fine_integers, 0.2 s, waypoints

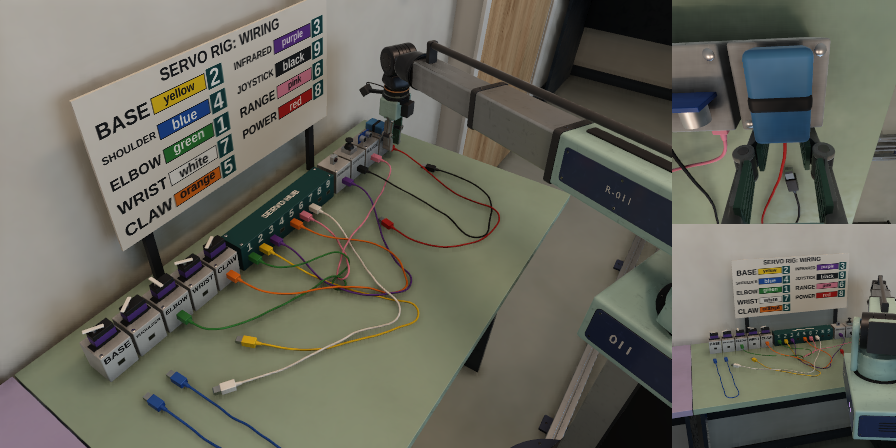R -81 -835 849, 0 0 -100, -95 -32 0, 28. Base. Camera 752 72 1608, -44 -62 -65, -82 58 1
-8141,-83533,84866,25475,-18311,32,2797,0,0,0

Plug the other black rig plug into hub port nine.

-9194,-80700,87066,26018,-17687,33,2794,-21,-7,0
